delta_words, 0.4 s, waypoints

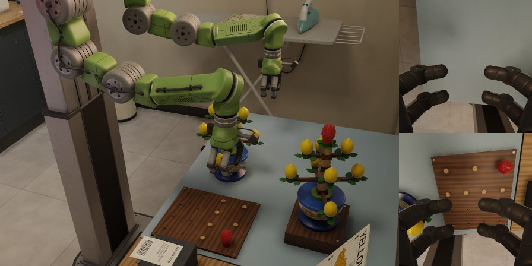R 36 715 972, -1 100 1, -45 0 -89, 29, tips 19 -23 130, 18 23 130, -18 22 130, -18 -23 130. L 226 729 1445, 0 100 0, -31 0 -95, 42, tips 18 29 131, 18 -29 131, -18 -29 131, -18 29 131. Base. Camera 899, -3 52 85, 100 5 0

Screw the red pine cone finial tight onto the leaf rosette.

R left 8 down 122 near 110 cw 7 tipright 1t500500500i500500500m500500500r500500500 L right 0 close 1t500499500i500500500m500499500r500500500 B500500500
